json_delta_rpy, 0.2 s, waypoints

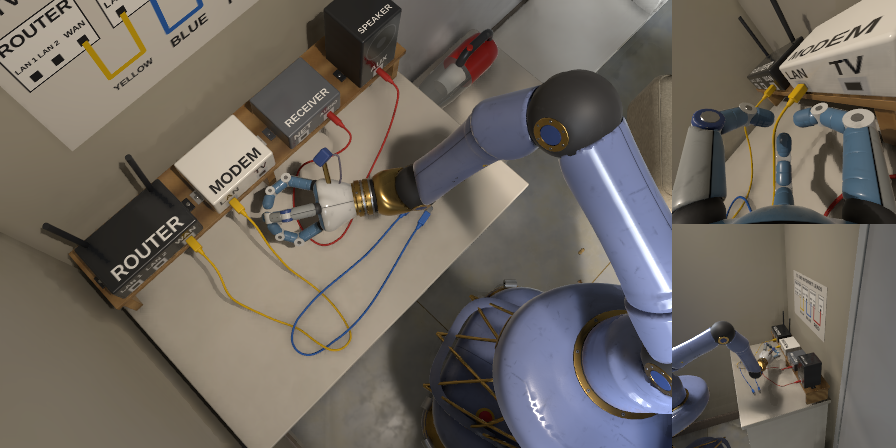R 655 79 105, 76 64 -10, 18 -36 -91, 24, tips 0 -20 133, 17 10 133, -17 10 133. Camera 408 256 996, 15 -24 -96, -86 -51 -1

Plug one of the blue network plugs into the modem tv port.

{"arm": {"position": {"x": -14.6, "y": -8.6, "z": 1.8}, "rotation": {"roll": 0.0, "pitch": 0.5, "yaw": -0.6}, "grip": 0.20, "thumb": {"thumb_x": 0.0, "thumb_y": -1.8, "thumb_z": 0.2}, "index": {"index_x": 1.6, "index_y": 0.9, "index_z": -0.5}, "middle": {"middle_x": -1.8, "middle_y": 1.0, "middle_z": 0.2}}}
